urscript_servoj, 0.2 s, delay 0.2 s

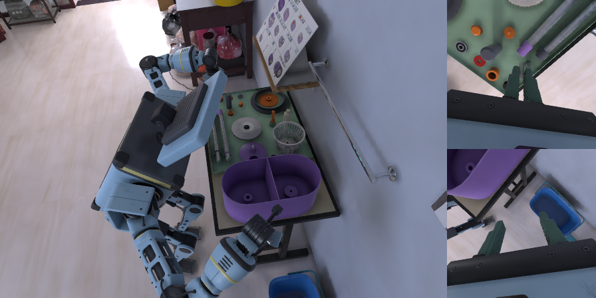R joints 117 55 -58 104 101 -97 -21, 523 -257 967, 12 35 -93, 95 -32 0, 60. L joints 118 130 -75 126 103 -92 -45, 211 561 891, 7 -5 -100, -68 -74 -1, 9. Torso joints 298. Base. Camera 511 -683 1959, -15 62 -77, 99 14 -7
servoj([2.0359, 0.9664, -1.0038, 1.8068, 1.7616, -1.6877, -0.3707]) # right
rq_move(116) # right
servoj([2.0590, 2.2619, -1.3082, 2.1907, 1.7900, -1.6108, -0.7925]) # left
rq_move(235) # left
set_torso([0.298])
set_base([0.000, 0.000, 0.0000])

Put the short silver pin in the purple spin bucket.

servoj([2.0378, 0.9665, -1.0027, 1.8065, 1.7629, -1.6888, -0.3704]) # right
servoj([2.0531, 2.0346, -1.1711, 2.2481, 1.8672, -1.6292, -0.5030]) # left
rq_move(255) # left
set_base([0.000, 0.000, 0.0001])
